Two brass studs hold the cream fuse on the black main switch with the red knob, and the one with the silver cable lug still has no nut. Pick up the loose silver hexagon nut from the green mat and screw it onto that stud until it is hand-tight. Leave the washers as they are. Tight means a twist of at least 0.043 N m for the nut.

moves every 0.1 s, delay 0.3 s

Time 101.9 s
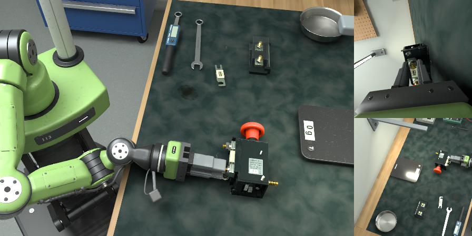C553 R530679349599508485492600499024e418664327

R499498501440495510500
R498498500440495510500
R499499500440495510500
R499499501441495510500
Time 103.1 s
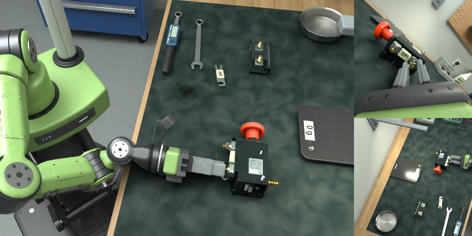C553 R530679349598508485499415448024e425651326

hold
hold
hold
R498499500500500499490
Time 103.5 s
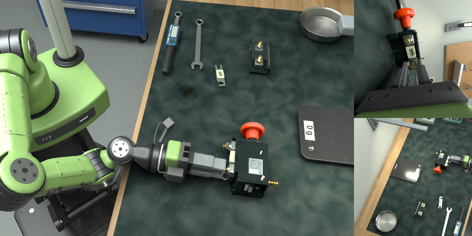C553 R530679349598508484508400499024e428649327

hold
hold
hold
hold
R499499501
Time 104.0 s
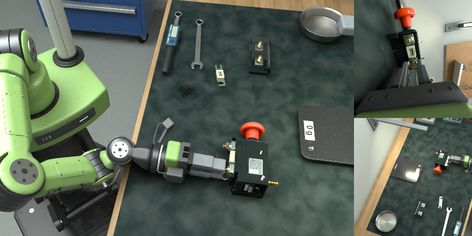C553 R530679349598508484508400499024e428649327

R499499501513501498500
R499499501537503494496
R499499501554504491500
R499499501558504490500
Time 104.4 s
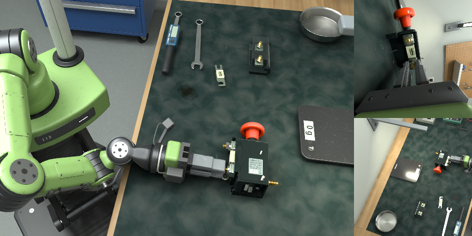C553 R530679349599507484507400499017e428649327

R499499500559505490500
R499499500559505490500
R499499500559505490500e492512500
R499498500560505490500
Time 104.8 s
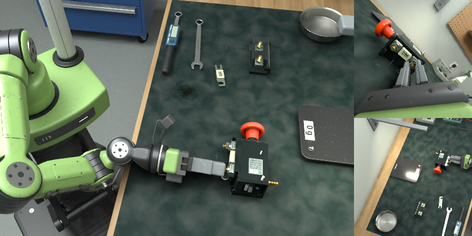C553 R530679349599508485496423436017e426652326

R499498500560505490500
R499498500560505489500
R499498500559506489500
R499499500559506490500
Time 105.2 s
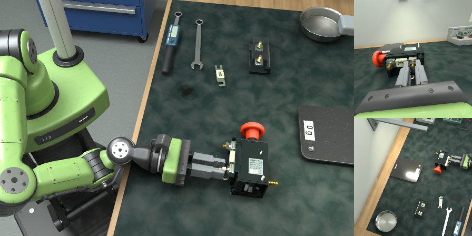C553 R530679349599508485485502401017e422656326

R499499500559505490500
R499499500560505490500
R499499500546504493500
R499499500523502497500
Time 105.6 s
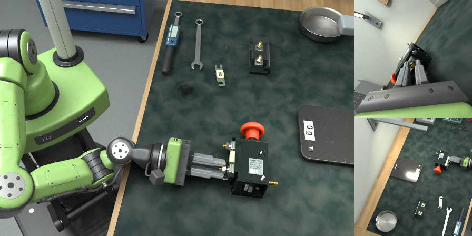C553 R530679349599508485485579441017e420660327

hold
hold
hold
R499499500500501500510
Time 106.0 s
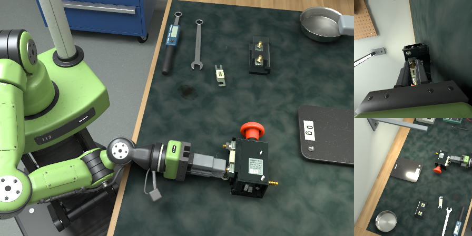C553 R530679349599508485492600501017e418663327

R499499500500501500507
hold
hold
hold
hold
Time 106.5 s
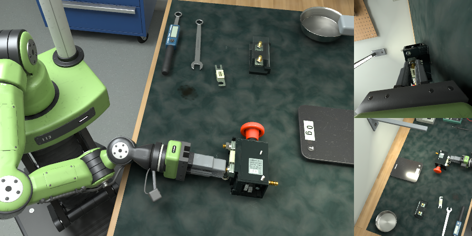C553 R530679349599508484493600501017e419664327

R499498501487498502500
R499498500463497506500e501495499
R498499500447496509500
R498499501441495510500
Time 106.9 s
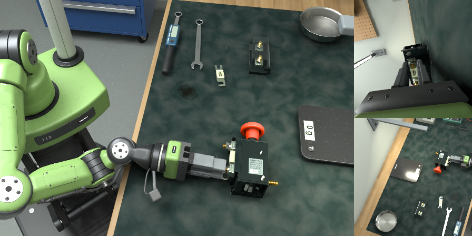C553 R530679349598508484492600501024e419664327

R499499501440495510500
R499499500440496510500
R499499500441496510500
R499498501441495510500
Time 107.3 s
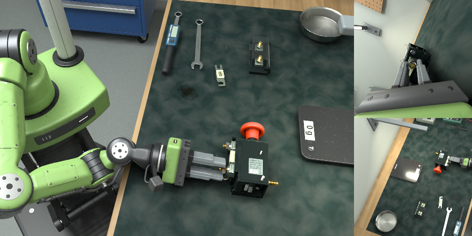C553 R530679349599508485484577438024e420660327

R499498501441495510500
R499499501441495510500
R499499501441495510500e505493500
R499499500441495510500
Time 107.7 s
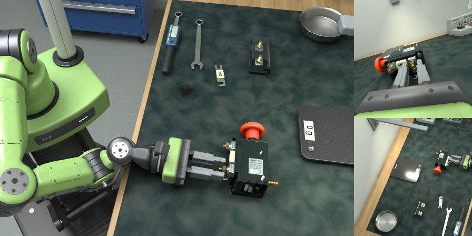C553 R530679349598508484485498401024e423655326

R499498500440495510500
R499498500440495510500
R499498501454497507500
R499499501477499504500
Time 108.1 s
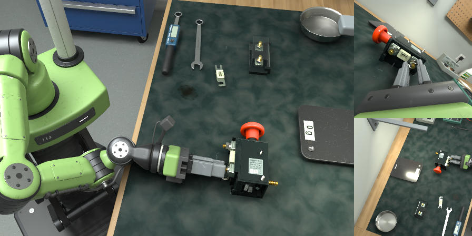C553 R530679349599508485497421439024e425652326

hold
hold
R498498500501500499490
hold
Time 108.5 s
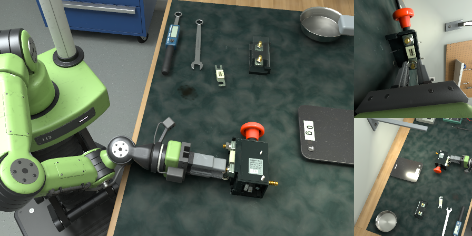C553 R530679349598508484508400499024e428649327

R499499500500500500500
hold
hold
R499499501
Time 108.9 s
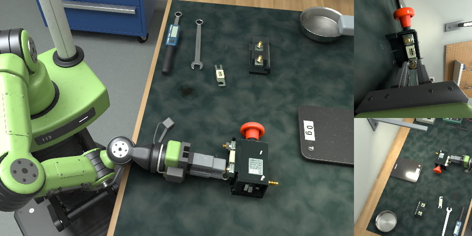C553 R530679349598508484508400498024e428649327

R499499501504500499500
R499499501524501496496
R499499501546503492500
R499499501557505490500
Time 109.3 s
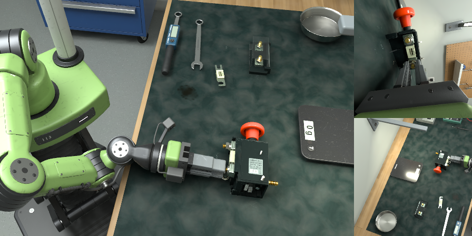C553 R530679349598508484508400499017e428649327

R499499501559505490500
R499499501560505490500e491512500
R499499500560505490500
R499498500559505490500
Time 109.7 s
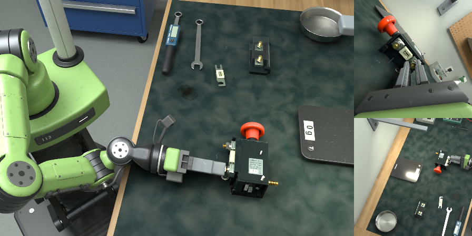C553 R530679349598508485498416445017e426651326

R499498500559505489500
R499498500559505489500
R498498500559505490500
R498498500560506490500
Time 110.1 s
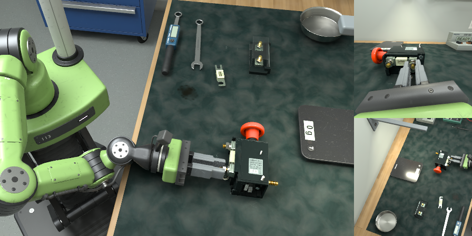C553 R530679349599508485487480403017e423655326

R499499500560506490500
R499499500560505490500
R499499500555505491500
R498499500535503494500
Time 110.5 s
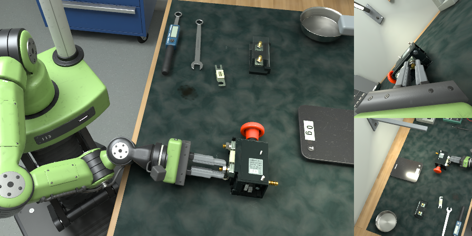C553 R530679349599508485484572432017e420660327

hold
R498499500502501500500
hold
hold
